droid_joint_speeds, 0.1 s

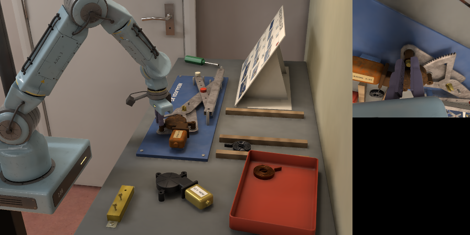R joints -11 32 30 117 -38 43 11, 427 251 55, 0 0 -100, -60 80 0, 12. Torso joints 571. Base. Camera 769 -1006 727, -19 87 -46, 98 20 -4

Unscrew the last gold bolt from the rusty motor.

[-0.40, -0.08, -0.52, -0.03, 0.48, -0.10, 1.63, 0.83, 0.000, 0.000, 0.000, 0.00]
